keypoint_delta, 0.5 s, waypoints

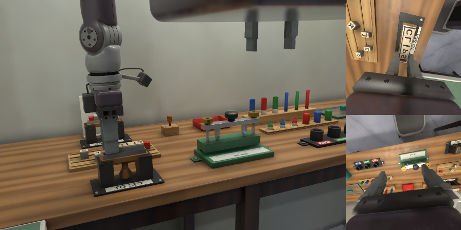R 222 27 718, 0 100 0, -93 0 -36, 94. L -140 220 617, 0 100 0, 35 0 -94, 24. Base. Camera 309, -1 25 97, 100 3 0

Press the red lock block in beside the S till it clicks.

R500500500500500500500500500 L503492508507500480493500518 B500500500
